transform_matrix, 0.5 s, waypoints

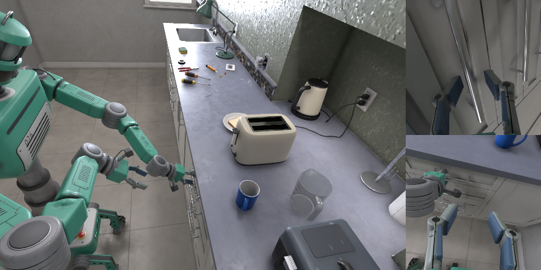R 489 -191 1000, 77 0 -64, 0 -100 0, 50. L 713 -60 802, 82 1 -58, -58 -1 -82, 37. Base. Camera 547 -754 1701, 20 74 -65, 98 -19 8
right matrix: 0.638 -0.002 0.770 0.489 -0.002 -1.000 -0.002 -0.191 0.770 0.000 -0.638 1.000; gripper: 0.050
left matrix: 0.011 -0.579 0.815 0.713 -1.000 -0.008 0.007 -0.060 0.002 -0.815 -0.579 0.802; gripper: 0.037
base: 0.000 0.000 0.000

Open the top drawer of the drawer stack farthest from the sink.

left matrix: 0.011 -0.578 0.816 0.713 -1.000 -0.008 0.007 -0.060 0.003 -0.816 -0.578 0.803; gripper: 0.000
